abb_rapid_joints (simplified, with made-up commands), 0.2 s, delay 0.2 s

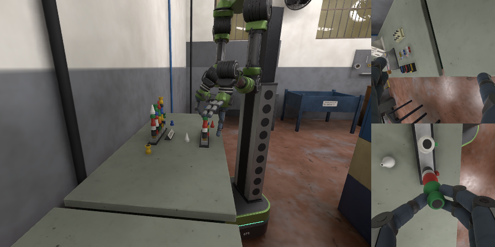R joints -63 10 92 -33 -95 -103, 323 170 188, -10 7 -99, -94 31 12, 13, tips 0 -14 143, 12 17 146, -12 15 146. L joints 43 -6 116 0 -105 0, 403 523 243, 52 49 -70, -51 -47 -72, 126, tips 0 75 145, 12 -74 147, -12 -74 147. Torso joints 801. Base. Camera 661 1187 462, -20 -93 -29, -98 21 0
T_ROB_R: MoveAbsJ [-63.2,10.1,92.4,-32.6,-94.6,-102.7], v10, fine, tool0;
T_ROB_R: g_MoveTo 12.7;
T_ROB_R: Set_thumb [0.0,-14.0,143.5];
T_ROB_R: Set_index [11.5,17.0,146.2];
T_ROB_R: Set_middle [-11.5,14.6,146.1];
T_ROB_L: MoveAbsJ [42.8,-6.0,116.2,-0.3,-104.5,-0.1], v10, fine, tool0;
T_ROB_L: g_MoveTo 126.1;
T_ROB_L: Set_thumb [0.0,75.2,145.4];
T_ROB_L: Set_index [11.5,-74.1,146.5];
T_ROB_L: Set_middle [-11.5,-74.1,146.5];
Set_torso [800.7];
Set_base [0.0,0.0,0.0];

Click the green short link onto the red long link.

T_ROB_R: MoveAbsJ [-63.3,9.9,93.3,-32.8,-95.7,-103.3], v20, fine, tool0;
T_ROB_R: g_MoveTo 0.0;
T_ROB_R: Set_thumb [0.0,-9.4,142.6];
T_ROB_R: Set_index [11.5,9.3,144.6];
T_ROB_R: Set_middle [-11.5,8.4,144.4];
T_ROB_L: MoveAbsJ [42.8,-5.9,116.5,-0.3,-104.8,-0.1], v20, fine, tool0;
Set_torso [799.2];
